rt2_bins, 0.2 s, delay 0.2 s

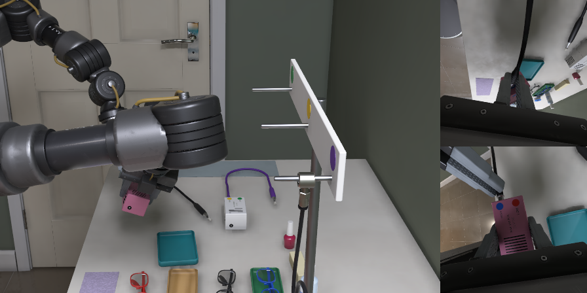R 451 -180 118, 2 60 -80, 76 -53 -37, 50. L 481 -108 128, -9 -50 -86, 81 -54 23, 11. Camera -210 -1195 730, 61 69 -38, 75 -66 0

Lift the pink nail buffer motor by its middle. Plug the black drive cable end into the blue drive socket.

0 128 128 128 128 128 128 163 123 122 128 128 128 127 255
